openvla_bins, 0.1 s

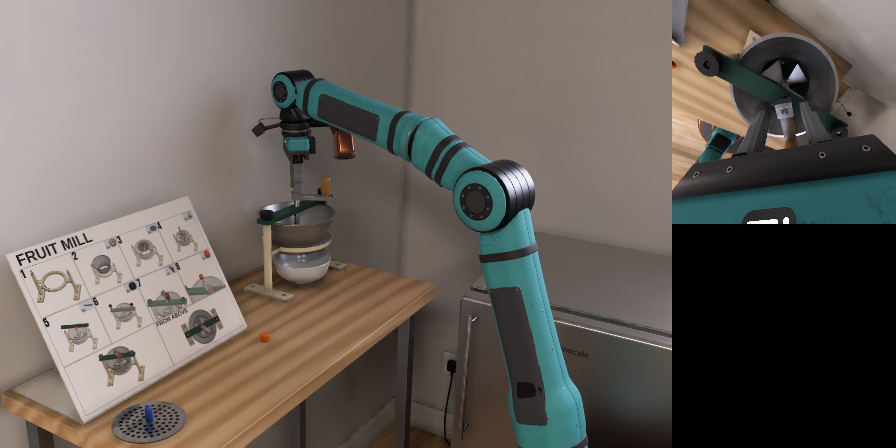R -92 -90 1717, 0 95 32, -18 -31 93, 44. Camera 689, 1 -95 -31

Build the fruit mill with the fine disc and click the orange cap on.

127 126 125 131 117 118 103
